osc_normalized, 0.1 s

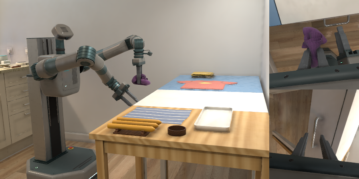R 648 -2 736, 76 6 -64, 64 6 76, 40. L 618 125 873, 0 0 -100, 9 -100 0, 17. Base. Camera 1449 -1698 1183, -42 89 -18, 90 43 -3

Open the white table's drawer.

[0.062, 0.003, -0.049, 0.000, 0.000, 0.000, 0.37, 0.000, 0.000, 0.000, 0.000, 0.000, 0.000, 0.85, 0.000, 0.000, 0.000]
